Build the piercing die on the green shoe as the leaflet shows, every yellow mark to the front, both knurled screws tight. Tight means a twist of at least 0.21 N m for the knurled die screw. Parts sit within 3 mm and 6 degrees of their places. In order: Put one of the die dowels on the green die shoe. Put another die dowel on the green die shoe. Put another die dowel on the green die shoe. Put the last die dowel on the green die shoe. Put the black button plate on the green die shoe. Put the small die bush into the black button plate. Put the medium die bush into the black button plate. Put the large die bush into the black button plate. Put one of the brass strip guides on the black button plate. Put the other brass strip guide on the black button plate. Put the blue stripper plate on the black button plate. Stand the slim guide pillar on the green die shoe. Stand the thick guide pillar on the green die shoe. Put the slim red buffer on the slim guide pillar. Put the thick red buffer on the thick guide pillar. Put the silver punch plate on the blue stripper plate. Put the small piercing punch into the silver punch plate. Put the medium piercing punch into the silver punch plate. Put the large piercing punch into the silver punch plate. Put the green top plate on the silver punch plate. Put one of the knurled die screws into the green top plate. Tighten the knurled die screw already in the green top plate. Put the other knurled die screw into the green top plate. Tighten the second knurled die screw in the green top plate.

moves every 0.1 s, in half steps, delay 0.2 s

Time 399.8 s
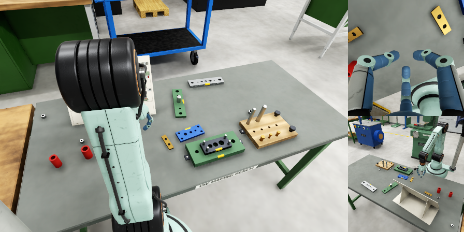C547 R465658379502600499573498432030t500477646i520512646m480511646e475545311

R396490499501484504500
R411500498501486504500
R431514499501490504500
R458528501500494502500
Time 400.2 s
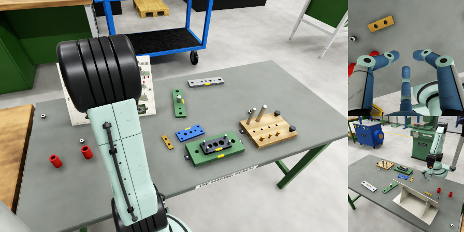C547 R442656379502600500581499442030t500477646i520512646m480511646e473545314

R480536501498496502500
R494524501
R500510500
hold
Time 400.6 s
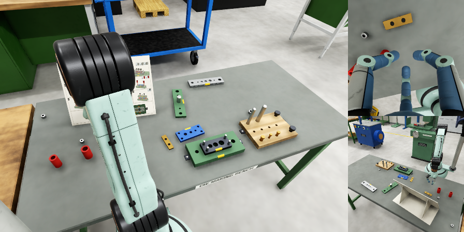C547 R431661379501600500584499446030t500477646i520512646m480511646e469547319

hold
hold
R500510500e500510500
R500528500e500526502
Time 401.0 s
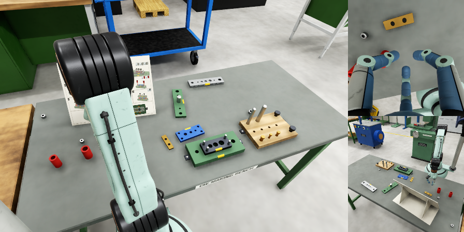C547 R431662379500600500585500447030t500477646i520512646m480511646e468548320

R500542500e499540504
R500546500e499542504
R500542502e500540502
R500530502e504536497
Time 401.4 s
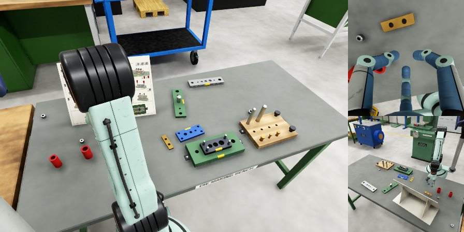C547 R431669379500600500585500447030t500477646i520512646m480511646e468552321

R500514500e503522495
hold
hold
hold
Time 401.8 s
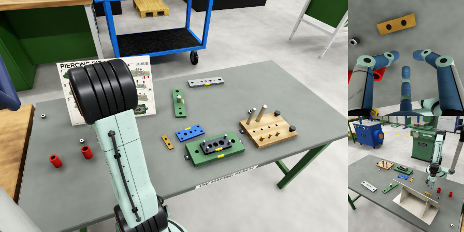C547 R431674379500600500585500447030t500477646i520512646m480511646e469560320

hold
hold
B506501500
B515504500
B519505500
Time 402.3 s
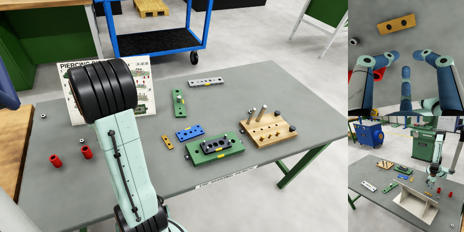C547 R431674379500600500585500447030t500477646i520512646m480511646e469560321

B512503500
hold
hold
hold
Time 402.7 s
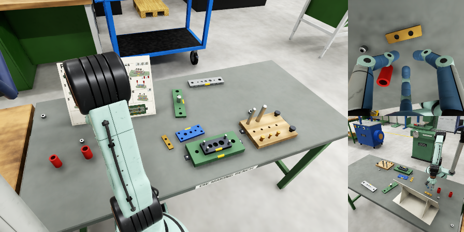C547 R427675385500600499585500447030t500477646i520512646m480511646e465560326

hold
hold
hold
R494482499
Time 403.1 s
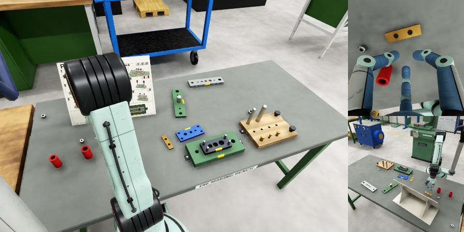C547 R428674384500600500585500447030t500477646i520512646m480511646e465560325

R482466499500498500500
R459472499500492500500
R435490498500490500500
R411504500500486500500
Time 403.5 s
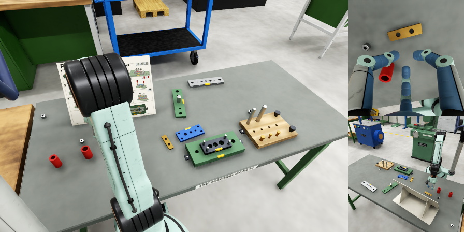C547 R426671384500600500585500447030t500477646i520512646m480511646e466559324

R399512500500484500500
R409522499500486500500
R429532497500490502500
R459540499500494502500
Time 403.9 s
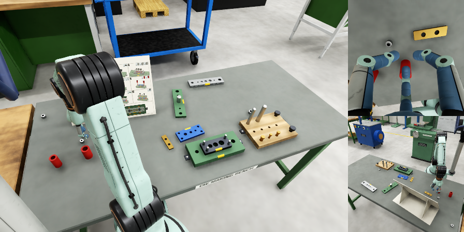C547 R409670384501600500590499456030t500477646i520512646m480511646e459562330

R484542499
R496526501
R500510500
hold
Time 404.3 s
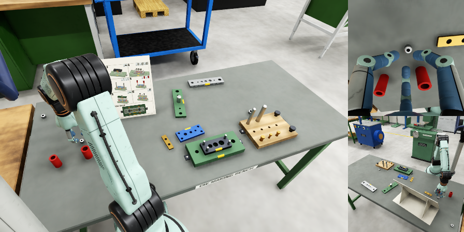C547 R398678384501600500592499461030t500477646i520512646m480511646e451567336

hold
R507512505
R511526508t500503500i497498500m503498500
R509536505500500502500t500503499i497498499m504498499
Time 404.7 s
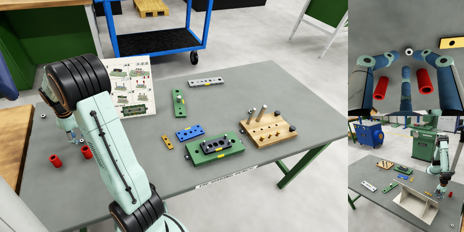C547 R398680384500600500592500461030t500477646i520512646m480511646e451567336

R502536502t500503500i497498500m502499500
R500524500t500503499i496498499m504498498
Rt500500501i499500501m500500501
Rt500502499i497498498m504497498
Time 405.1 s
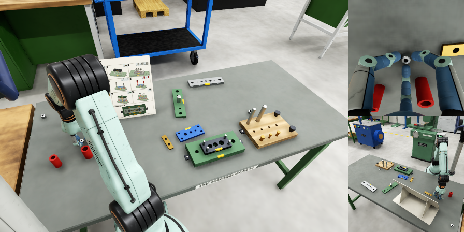C547 R400687385500600500592500461023t500480646i517510646m483510646e449569339

Rt500503501i498499501m502499501
Ri497498501m503498501
Rt500503500
Rt500505500i496498500m504498500
Rt500501499i498499499m502499499
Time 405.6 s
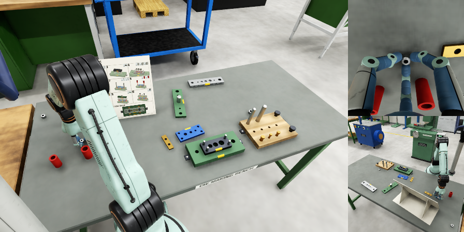C547 R400688385499600500592501461017t500483647i515509646m486508646e449569339

Rt500505498i493496496m507496496
Rt500509495i488493493m512493493
Rt500511495i486492492m514492492
hold
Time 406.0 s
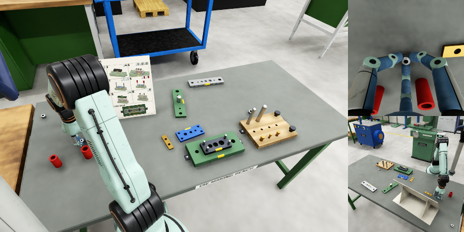C547 R400688385499600500592501461014t500485647i513508646m487507646e449569339

Ri488492493m513493493
hold
hold
R500486500
R504472499
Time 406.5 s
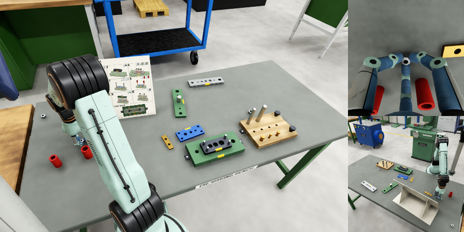C547 R400688385499600500592501461013t500485646i512508646m488507646e449569339

R518458499500496500500
R534452499500494500500
R556464497500492500500
R578480495500488498500
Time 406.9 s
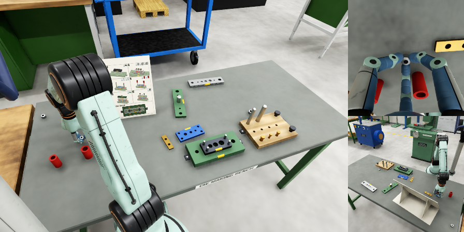C547 R402681385499600500593501462013t500485646i512508646m488507646e452567336

R596488495500484498500
R609490495500482498500
R614490494500482498500
R614490494500482498500t500510495i488491493
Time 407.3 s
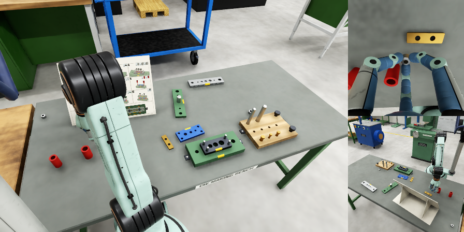C547 R418676384499600500595501470013t500485646i512508646m488507646e461561329

R614490494500482498500
R614490494500482498500
R616490493499482496500
R616490493499482496500
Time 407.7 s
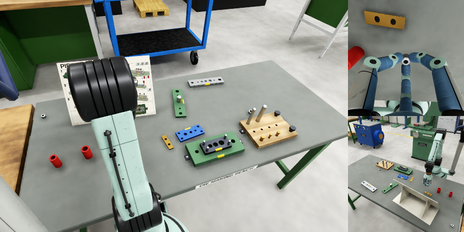C547 R446674382499600500599501485012t500485646i512507646m488507646e470557319

R616490493501482496500
R614492494501482496500
R616492493499482496500
R616490493499482496500
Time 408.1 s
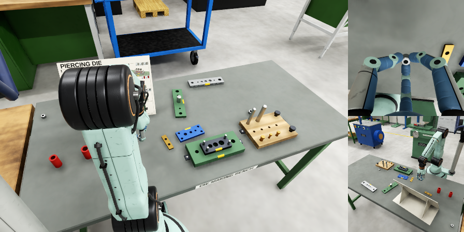C547 R468672380499600500600501497012t500485646i512507646m488507646e471556312

R616490493500482498500
R618490493499482496500
R619490495499482496500
R616490493499482496500
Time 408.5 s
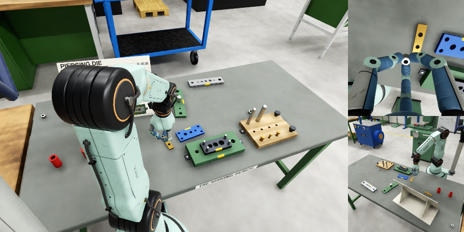C547 R492670378499600500599501510012t500485646i512507646m488507646e469556312

R616492493499482496500
R614492494499482496500
R614492494497482496500
R607494495497484496500
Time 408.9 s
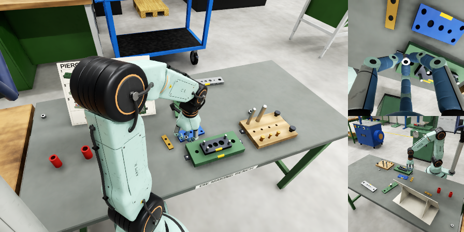C547 R520668376499600500597501525012t500485646i512507646m488507646e473557319

R586508496500488498500
R566522497500490498500
R540534498
R516538499500498498500
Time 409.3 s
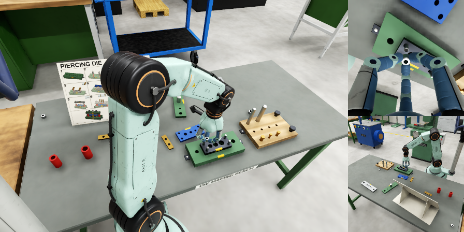C547 R541668375499600500593501536012t500485646i512507646m488507646e482560328

R504524499
R500508500
hold
hold
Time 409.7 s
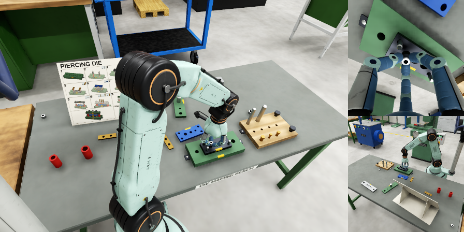C547 R545674375500600500593500538012t500485646i512507646m488507646e488562332

R502506500500500502500
R502512500501500504500
R502514502501500504500
R502514500
R500510500
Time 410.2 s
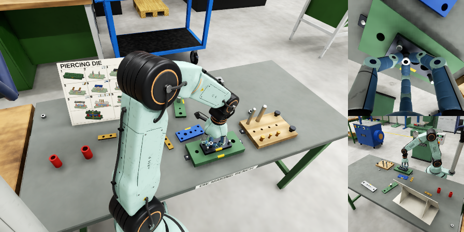C547 R545675375499600500593501538012t500485646i512507646m488507646e489562333

hold
hold
hold
Rt500505498i494495497m507497497
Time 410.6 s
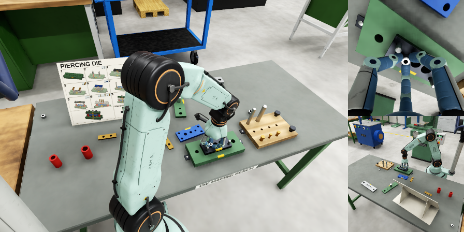C547 R545677375498600500593502538012t500485646i512507646m488506646e490563334

Rt500499500i499500500m501500500
Rt500498500i502501500m498501500
Rt500496500i504502500m496502500
Rt500495500i505503500m494504500
Ri505503500m494504500
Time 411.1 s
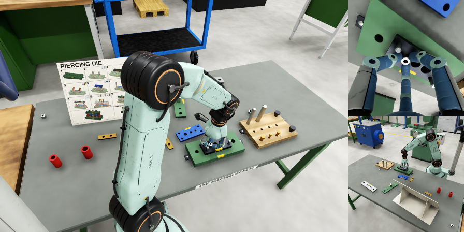C547 R545677375498600500593502538015t500483647i514508647m487507646e490563334

Rt500497500i503502500
Rt500498500m497502501
Rt500499500
Rt500501500m499501501
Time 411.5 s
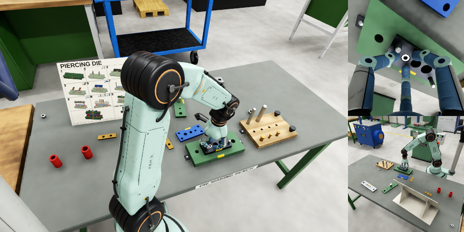C547 R545677375498600500593502538027t500478647i519511646m481511646e490563334

R500490500t500501500
R498472500
R484458503500500502500t500497500i503502500m498501500
R464452506500498502500
R439460512i502501500
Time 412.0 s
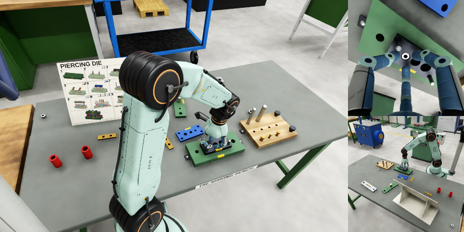C547 R545675375498600500593502538028t500479647i519511646m481511647e489562333

R416474520502496502500
R399484525503496504500
R388486524503496504500
R381486525503496504500
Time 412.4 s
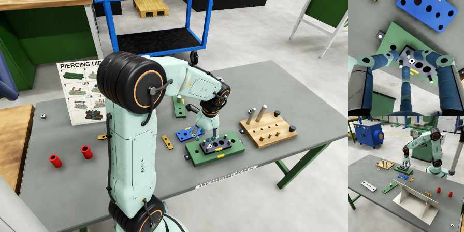C547 R532666378497600501592502539033t500476647i521512646m479512647e479559326

R381486525503496506500
R381486527501496506500
R381486527501496506500
R381484527503496506500
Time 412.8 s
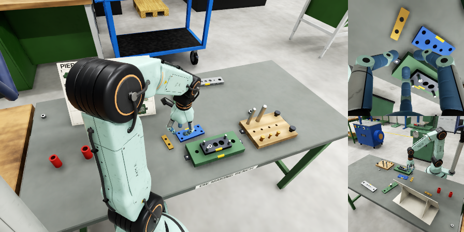C547 R507663383496600503591503542033t500475647i521512646m479512647e471557317

R381484525503496506500
R381486525503496506500
R379486528503496506500
R381484527503496506500
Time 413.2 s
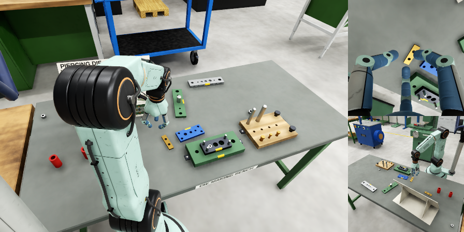C547 R482660389494600503589504545033t500475647i521512646m479512647e470556312

R381484527503494506500
R379486528503494506500
R379486528503496506500
R379486528503496506500
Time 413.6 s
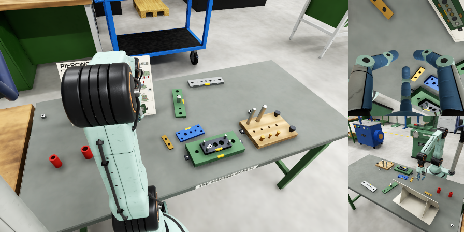C547 R456656395492600505588504548033t500475647i521512646m479512647e471556314

R381486527503496506500
R379486528503496506500
R379486526503496506500
R381486525503496504500
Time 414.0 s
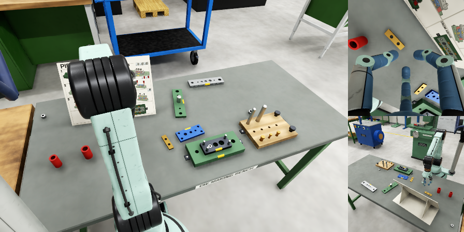C547 R430653401490599507586505551033t500475647i521512646m479512647e468558323

R381486527503496504500
R381486527503496506500
R381486527503496506500
R383486527503496504500
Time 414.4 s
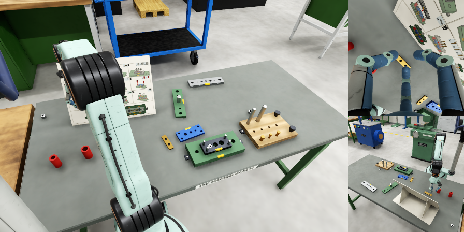C547 R404650407489599508584505554033t500475647i521512646m479512647e459564333

R381488527503496504500
R381492525503494504500
R383498525505494503500
R385512527505496505500
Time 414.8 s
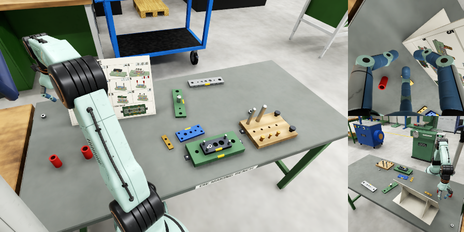C547 R378646413487599509583506556033t500475647i521512646m479512647e445573344

R387532526503496506500
R401556524503496504500
R418582519
R441600514502498502500
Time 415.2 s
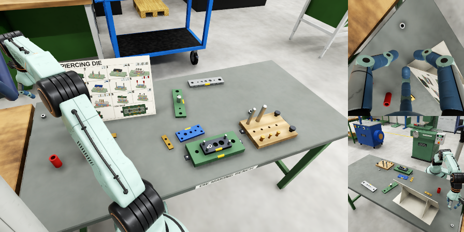C547 R352649419484598511580506559033t500475647i521512646m479512647e426592353

R463610510
R481594505
R492572503
R498542502
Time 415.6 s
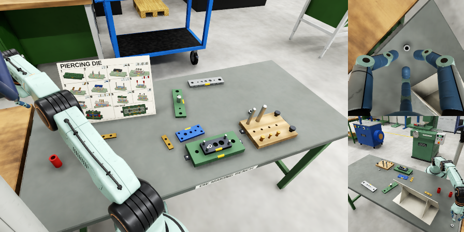C547 R339669422484598511579506561033t500475647i521512646m479512647e415611357

hold
R500502500
R500500500
hold
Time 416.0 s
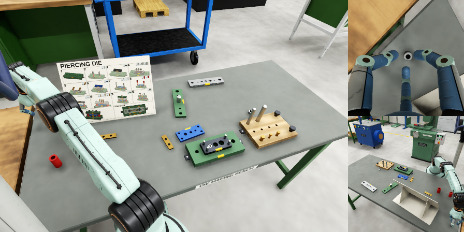C547 R338679422483598512579506561033t500475647i521512646m479512647e414613358

R502508502
R509522507
R511532506502500502500t500502499i498499499m503499499
R505538505t500505498i494496497m507496497
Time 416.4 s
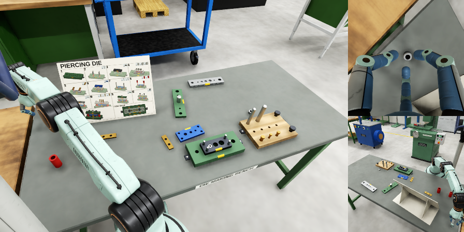C547 R338681422483598512579506561033t500475647i521512646m479512647e414613358

R500530502500500500500t500501499i498499499m502499499
R500516500t500504499i495497498m505497498
Rt500507498i492495497m508495496
Rt500509497i490494496m511494495
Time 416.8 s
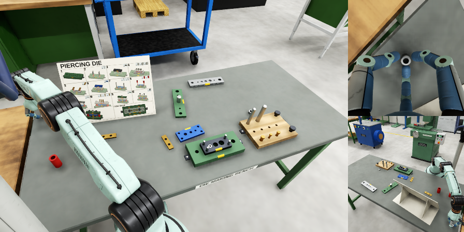C547 R339687423483598512579506561025t500478645i518510645m483510645e415613359

Rt500501502i501501503m499500503
Rt500498501i503502502m497501502
Rt500502499i498499499m503498499
Rt500507496i490495494m509495494
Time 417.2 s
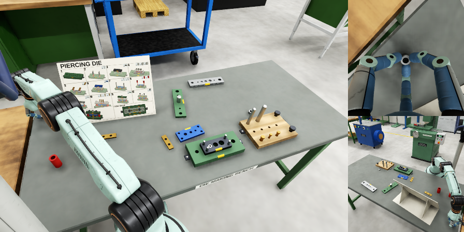C547 R339687423483598512579506561018t500482646i514508645m486508645e415613359

Rt500506498i492496497m507496497
Ri494497498
hold
Rt500505498m507496497
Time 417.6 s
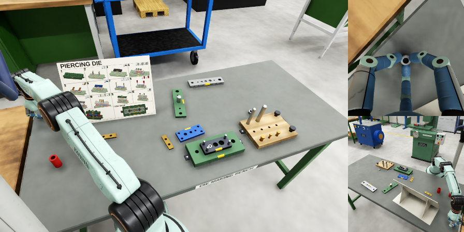C547 R339687423483598512579506561015t500483645i513507644m487507644e415613359

Ri494497498
R500494500t500506498i493496497
R500482500m507496496
R507464495m508495496
R520448485t500504498i494497497m507496497
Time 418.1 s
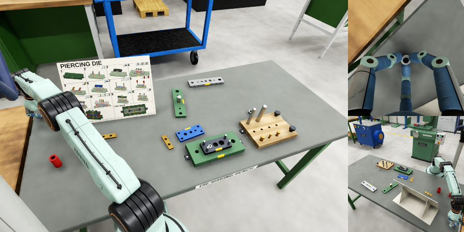C547 R339687423483598512579506561015t500483645i513507645m487507645e415613359

R538448470500500498500t500503499i496498499
R554462457497498496500t500498504i504503505m496503505
R571472448497498494500i503503505m497502505
R588474441497498494500t500499503i501502504
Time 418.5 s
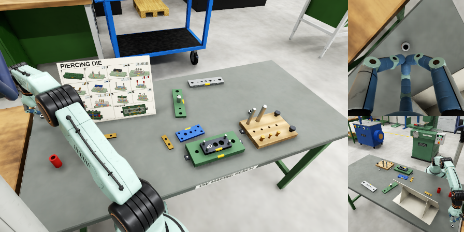C547 R344678419483598512579506561001t500490643i507503642m494503642e420602356

R598474440495498495500t500504500i497499501m502499501
R567484463t500506500i496497500m504498500
R522494488497500496500t500505500i495497500m505497500
R500502500t500505500i496497500
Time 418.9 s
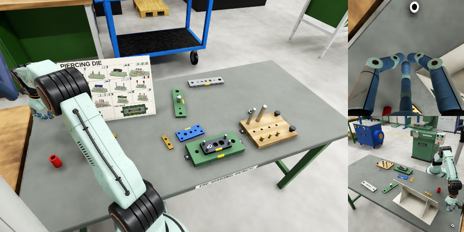C547 R362672407486598510578505562006t500489647i509506647m491505647e434581347

Rt500504498i494497497m505497497
Rt500505497i493496496m507496496
R500496500m506496496
R496484503t500499499i500500498m500500498
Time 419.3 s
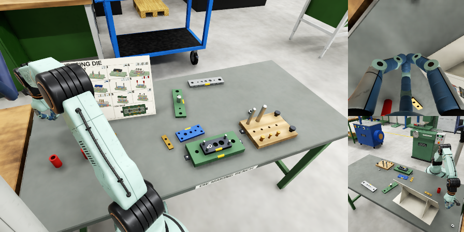C547 R365671405487599509578504562000t500493648i507504648m493504648e435580346

R491472506t500489500i509505499m491505499
R476474516500500502500t500484500i514508500m486508500
R458486527502500502500t500486500i513508500
R442500540502500502500t500492500m491505501
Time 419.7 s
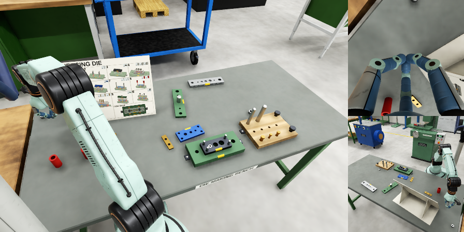C547 R365668406487599509578504562001t500491647i507504647m493504647e435580346

R432510545503500504500
R429514548i502501500
R433518547503500504500
R447530537503500504500
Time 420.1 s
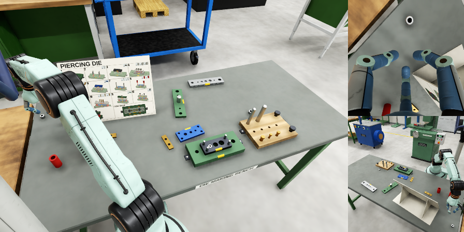C547 R353667414486598510578505562032t500476647i520512646m479512647e426590351

R462540526503500504500
R478540516
R491534508
R498518502
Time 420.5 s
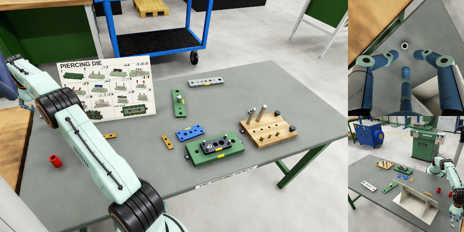C547 R341673422484598511578505562033t500476647i521512646m479512647e416609358

R500506500
hold
hold
R496508501498500498500
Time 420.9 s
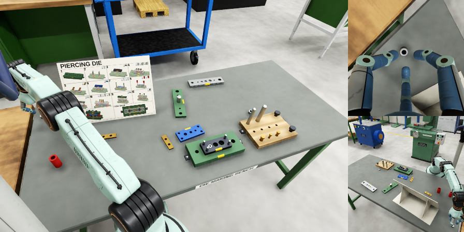C547 R340677423484598512578506562033t500476647i521512646m479512647e415612358

R492518499497500494500
R492532499497500494500
R494542499497500496500t500503500i497498500m503498500
R498538500t500504499i496497499m506497498
